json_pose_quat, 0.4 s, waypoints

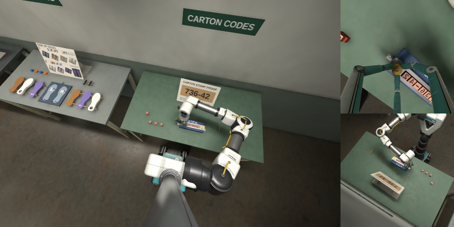R 399 -10 64, 0 -1 -100, 22 -97 0, 22, tips 0 -18 198, 15 8 199, -15 9 199. Base. Camera 41 8 1121, 37 10 -93, 24 -97 0
{"arm": {"position": [0.399, -0.010, 0.064], "rotation": [0.003, 0.994, 0.113, -0.002], "gripper": 0.022, "thumb": [0.000, -0.018, 0.198], "index": [0.015, 0.008, 0.199], "middle": [-0.015, 0.009, 0.199]}, "base": [0.000, 0.000, 0.000]}

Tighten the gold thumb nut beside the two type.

{"arm": {"rotation": [-0.001, 0.910, -0.415, 0.003], "gripper": 0.008, "thumb": [0.000, -0.006, 0.195], "index": [-0.002, 0.000, 0.193], "middle": [0.001, -0.002, 0.193]}}
